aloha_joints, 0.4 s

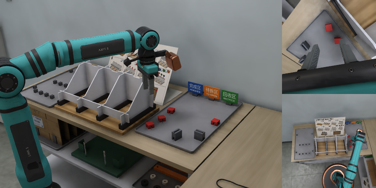R joints 37 -9 100 0 89 3, 460 -297 196, 0 0 -100, 63 77 0, 48. Base. Camera -730 -896 827, 79 42 -44, 45 -89 -5
[0.642, -0.165, 1.750, 0.004, 1.558, 0.045, 0.43, 0.000, 0.000, 0.000]

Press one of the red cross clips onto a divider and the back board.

[0.644, -0.160, 1.946, 0.004, 1.356, 0.043, 0.43, 0.000, 0.000, 0.000]
